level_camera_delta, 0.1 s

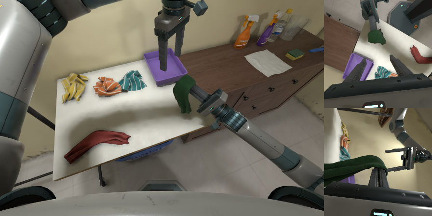R 91 428 414, -78 -33 53, 38 -93 -2, 4. L 33 348 453, 0 100 0, -56 0 -83, 89. Base. Head 0 56. Camera 1444, 0 83 56, 100 0 0

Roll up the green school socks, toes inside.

R500498500488495510497 L500497501 B500500500 E500500
